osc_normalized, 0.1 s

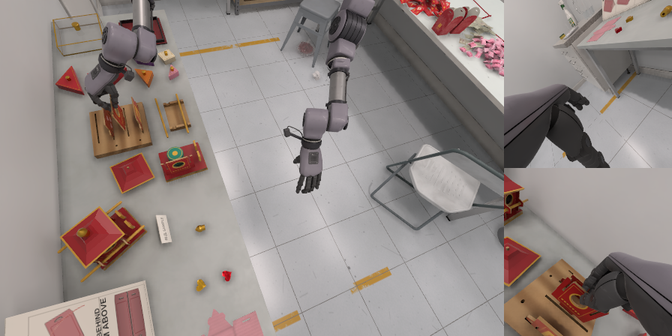R 371 -647 925, 2 1 -100, 37 -93 0, 0, tips 15 41 125, 21 56 126, 5 54 126, -11 40 63, -27 38 57. L 609 -15 814, 0 0 -100, -100 0 0, 96, tips 15 12 123, 26 -105 124, 5 -106 125, -16 -106 122, -40 -102 103. Base. Camera 916 -295 1570, -41 13 -90, 9 99 10

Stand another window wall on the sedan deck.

[0.031, 0.015, 0.012, -0.009, -0.020, 0.107, 1.00, 0.000, 0.000, 0.000, -0.006, -0.002, -0.005, 0.000, 0.000, 0.000, 0.000, -0.002, -0.008, 0.000, 0.000, -0.009, 0.000, 0.000, 0.000, 0.000, 0.000, 0.000, -1.00, 0.000, 0.000, 0.000, 0.000, 0.000, 0.000, 0.000, 0.000, 0.000, 0.000, 0.000, 0.000, 0.000, 0.000, 0.000, 0.000, 0.000, 0.000]
